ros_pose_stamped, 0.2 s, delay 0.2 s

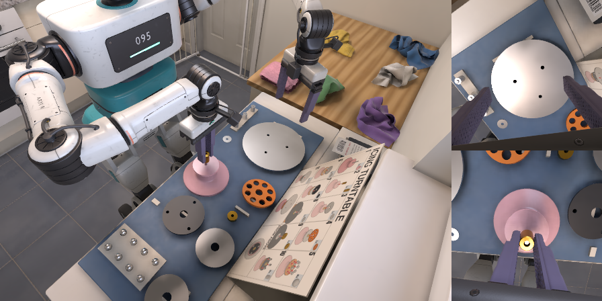R 403 -39 129, 0 0 -100, 0 -100 0, 21. L 500 251 186, 0 0 -100, 94 -34 0, 112. Base. Camera 735 -376 746, -38 49 -78, 76 65 4
right_pose: {position: {x: 0.4032, y: -0.0391, z: 0.1286}, orientation: {x: 1.000, y: -0.001, z: -0.001, w: 0.002}}
right_gripper: {position: 0.0210}
left_pose: {position: {x: 0.5005, y: 0.2515, z: 0.1859}, orientation: {x: 0.819, y: 0.574, z: -0.001, w: 0.000}}
left_gripper: {position: 0.1120}
base: {forward: 0.0000, left: 0.0000, turn_left: 0.000}

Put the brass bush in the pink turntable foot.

right_pose: {position: {x: 0.4032, y: -0.0392, z: 0.1190}, orientation: {x: 1.000, y: -0.001, z: 0.000, w: 0.001}}
right_gripper: {position: 0.0100}
left_pose: {position: {x: 0.5002, y: 0.2513, z: 0.1859}, orientation: {x: 0.819, y: 0.574, z: 0.000, w: 0.000}}
